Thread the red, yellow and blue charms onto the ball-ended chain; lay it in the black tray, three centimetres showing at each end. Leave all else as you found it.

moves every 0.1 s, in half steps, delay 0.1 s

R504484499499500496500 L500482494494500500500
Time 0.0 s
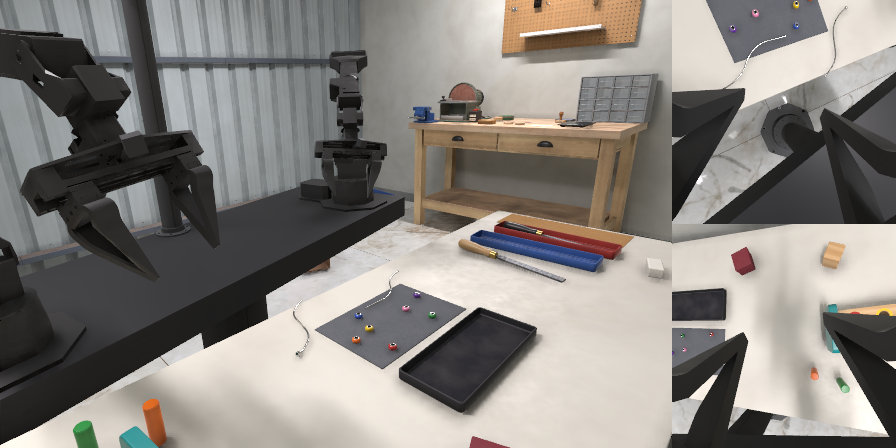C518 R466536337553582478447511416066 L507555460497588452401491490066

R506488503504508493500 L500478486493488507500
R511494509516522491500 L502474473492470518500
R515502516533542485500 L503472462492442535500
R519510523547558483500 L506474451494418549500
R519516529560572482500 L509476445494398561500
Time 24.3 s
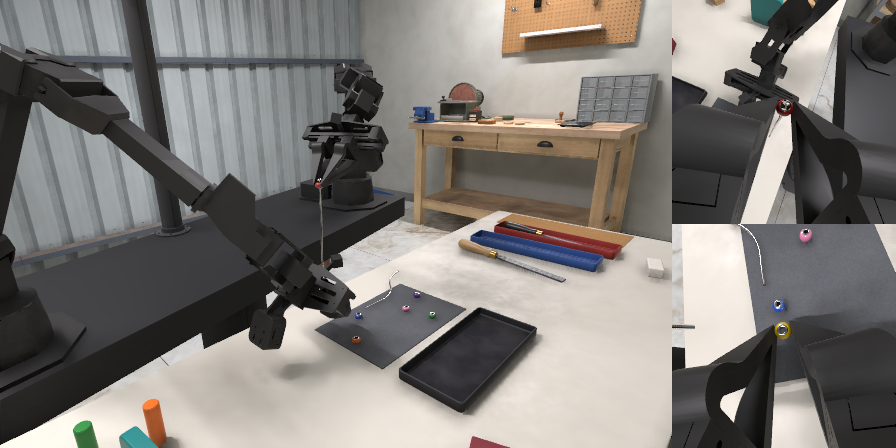C518 R499590405551574545567499426013 L493538415457567440419502559013

R467468532510496488500
R487468521
R498470513
hold
R505472509502498493500
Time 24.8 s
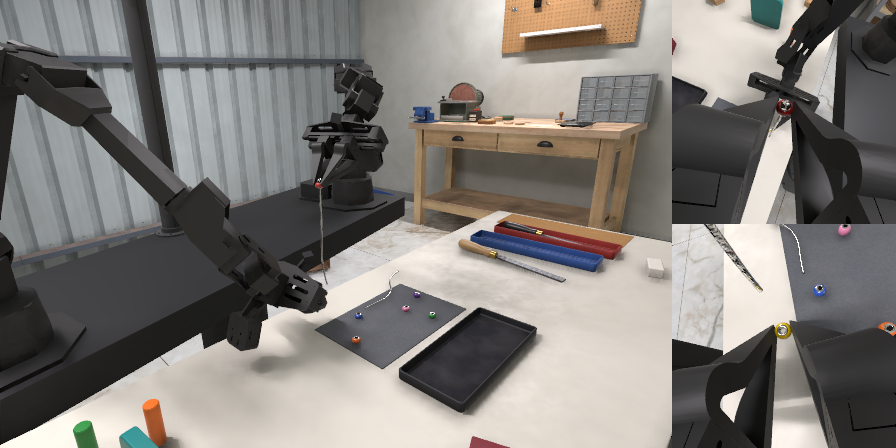C518 R491589410553569550569500428013 L493538415457567440419502559013

R507472507
R512474510499496490500
R518478513495492489500
R521478519491486484500
R523478525488482481500
R522480526489482480500
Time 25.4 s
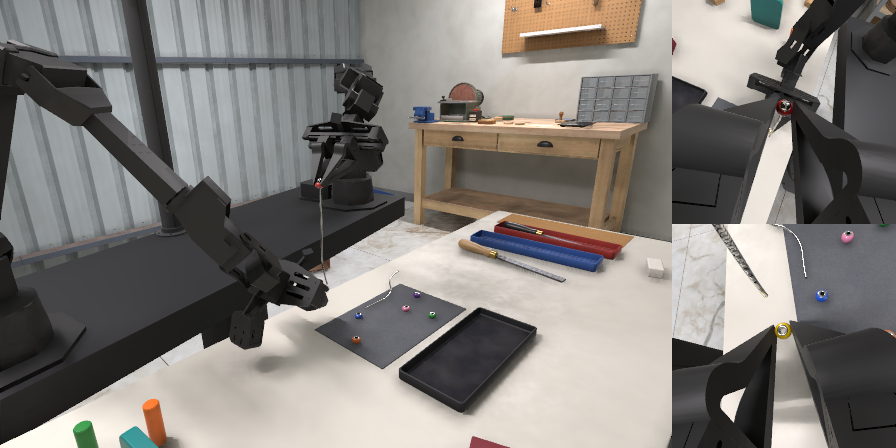C518 R491589411553568550572496430013 L493538415457567440419502559013

R519480523492484483500
R518468516495490486500
R518456510499494487500
R515452508
R515450505500498489500
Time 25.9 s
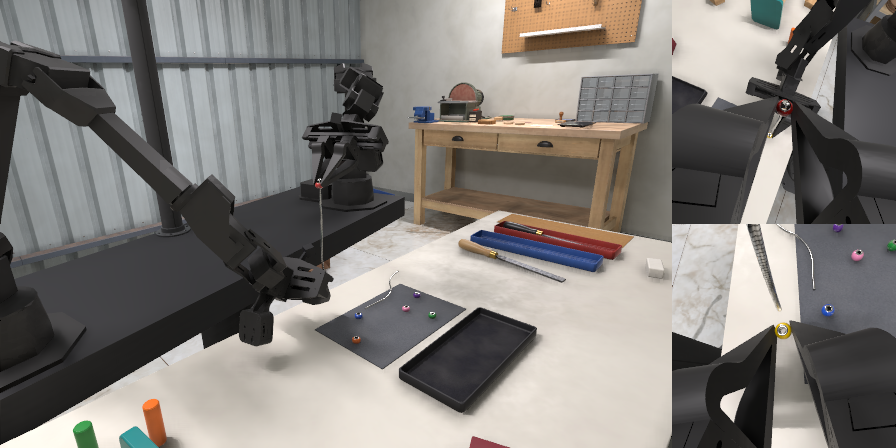C518 R492588413553568551577488437013 L493538415457567440419502559013

hold
hold
hold
hold
R515470508505500490500
R515476510507500490500
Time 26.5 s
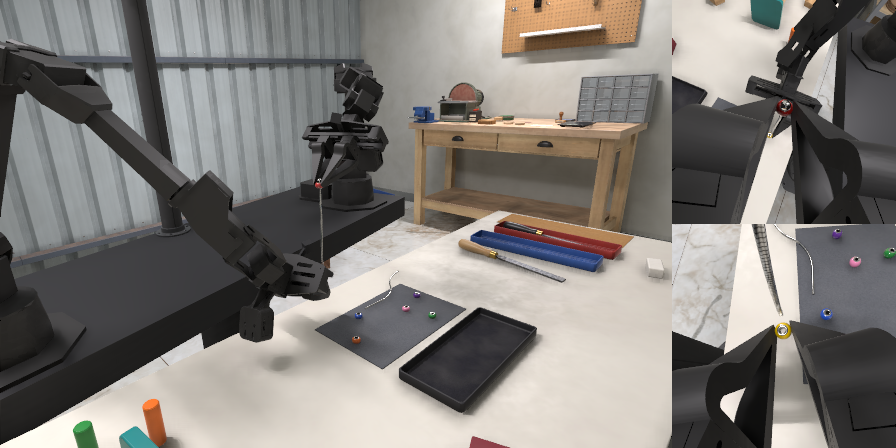C518 R492587413553567551577487437013 L493538415457567440419502559013

R517476512509500489500
R517476512509500489500
R514468506
R510458502502500490500
R510456499
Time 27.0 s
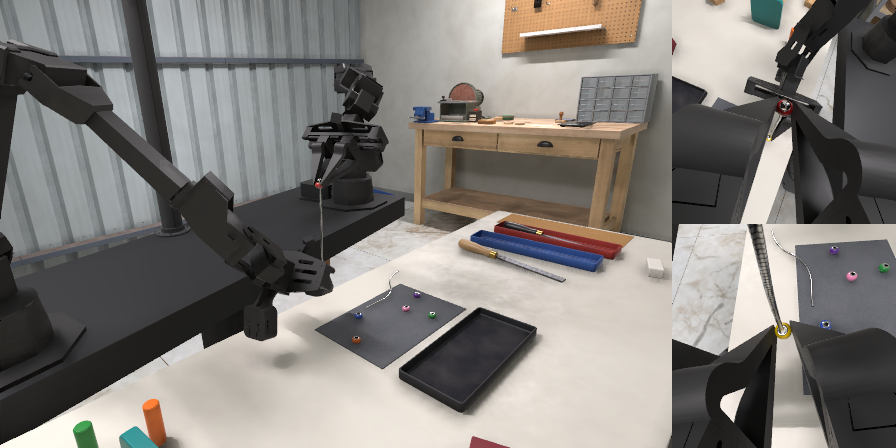C518 R494585415556563554576487437013 L493538415457567440419502559013

R509452497497500491500
R509454497
R507456496
R506458497499500493500
R507456496499500493500
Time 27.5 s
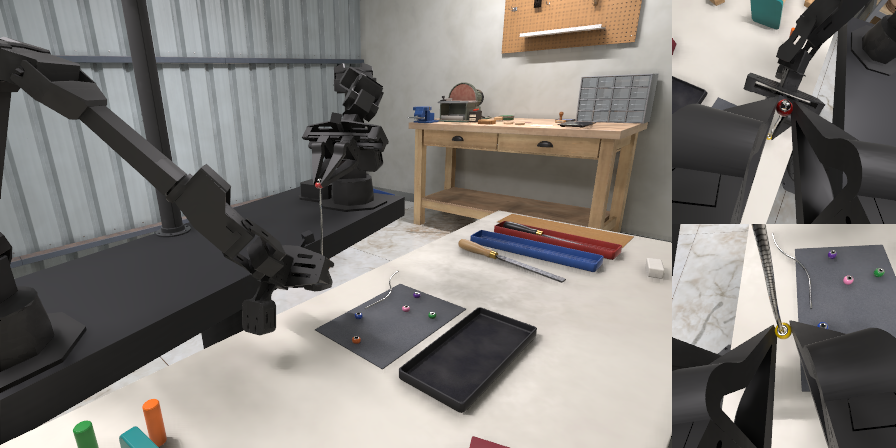C518 R493582414556564553577485437013 L493538415457567440419502559013

R507456499499500493500
R507456502500500492500
R507452504502498490500
R507446504502498490500
R506442503502498490500
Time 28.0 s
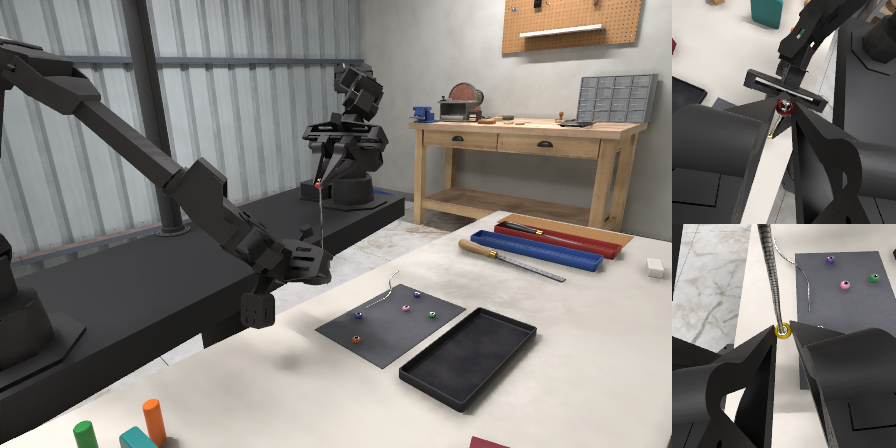C518 R493579414556564553577484438013 L493538415457567440419502559013

R506442503500498489500
R507448502
R507456502502500490500
hold
hold
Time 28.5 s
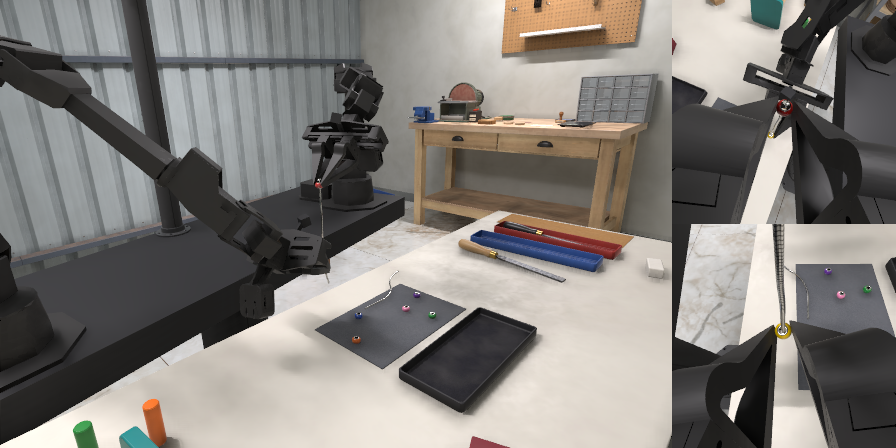C518 R493575414557563554577482439013 L493538415457567440419502559013

R508450500503502494500
R508426500504506496500
R510392499508510500500
R511362498511514503500
R510342499513514505500
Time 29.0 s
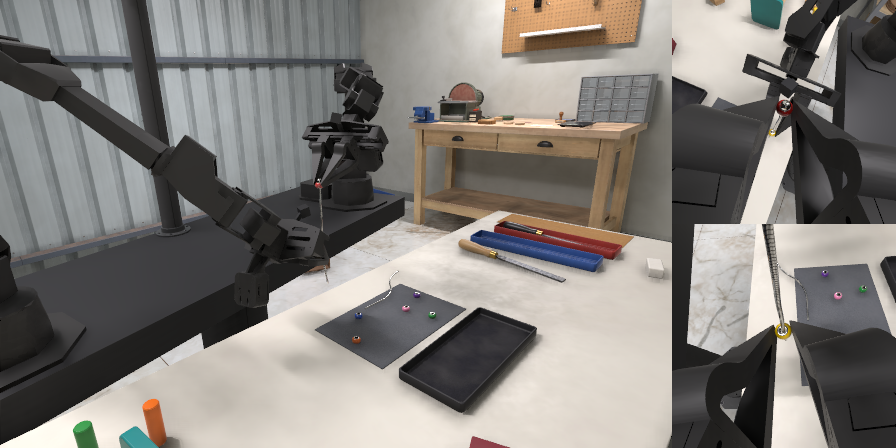C518 R493571414556563553575487436013 L493538415457567440419502559013

R506336497511514506500
R504344496508512503500
R504362493506510500500
R504390493
R504416493 L500462500492500500513
